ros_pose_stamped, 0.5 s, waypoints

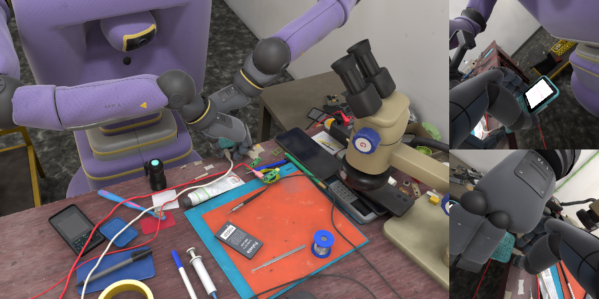R 513 130 776, 0 -1 -100, 28 96 -1, 19, tips 17 23 106, 26 57 107, 7 57 107. L 434 136 776, -1 -6 -100, 6 100 -6, 47, tips 17 -10 105, 26 -72 106, 7 -72 106. Camera 1108 -126 1413, -66 28 -70, 38 92 0
right_pose: {position: {x: 0.5127, y: 0.1303, z: 0.7757}, orientation: {x: -0.144, y: -0.990, z: 0.003, w: 0.002}}
right_gripper: {position: 0.0186}
right_thumb: {thumb_x: 0.0167, thumb_y: 0.0232, thumb_z: 0.1058}
right_index: {index_x: 0.0263, index_y: 0.0574, index_z: 0.1068}
right_middle: {middle_x: 0.0072, middle_y: 0.0574, middle_z: 0.1068}
left_pose: {position: {x: 0.4340, y: 0.1357, z: 0.7765}, orientation: {x: -0.029, y: -0.999, z: 0.029, w: 0.006}}
left_gripper: {position: 0.0466}
left_thumb: {thumb_x: 0.0173, thumb_y: -0.0099, thumb_z: 0.1053}
left_index: {index_x: 0.0263, index_y: -0.0721, index_z: 0.1064}
left_middle: {middle_x: 0.0072, middle_y: -0.0721, middle_z: 0.1064}

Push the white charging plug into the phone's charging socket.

right_pose: {position: {x: 0.5144, y: 0.1267, z: 0.8050}, orientation: {x: -0.139, y: -0.990, z: 0.001, w: 0.005}}
right_gripper: {position: 0.0196}
right_thumb: {thumb_x: 0.0170, thumb_y: 0.0221, thumb_z: 0.1058}
right_index: {index_x: 0.0263, index_y: 0.0578, index_z: 0.1067}
right_middle: {middle_x: 0.0072, middle_y: 0.0578, middle_z: 0.1067}
left_pose: {position: {x: 0.4339, y: 0.1357, z: 0.7768}, orientation: {x: -0.037, y: -0.999, z: 0.028, w: 0.005}}
left_gripper: {position: 0.0321}
left_thumb: {thumb_x: 0.0178, thumb_y: -0.0290, thumb_z: 0.1023}
left_index: {index_x: 0.0263, index_y: -0.0587, index_z: 0.1044}
left_middle: {middle_x: 0.0072, middle_y: -0.0647, middle_z: 0.1054}
